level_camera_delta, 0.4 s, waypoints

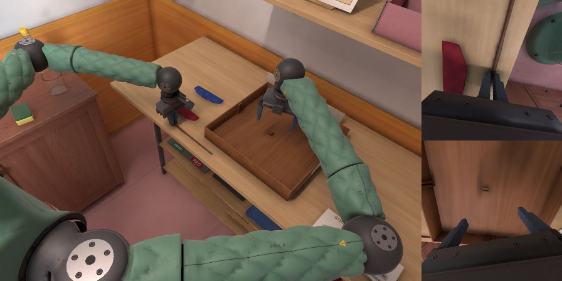R 251 733 716, 0 100 0, 91 0 -42, 110. L -123 843 811, 0 100 0, -70 0 -72, 7. Base. Camera 855, 2 76 65, 100 -3 0

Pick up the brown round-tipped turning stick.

R496502506500500500460 L500470500500500500493 B500500500
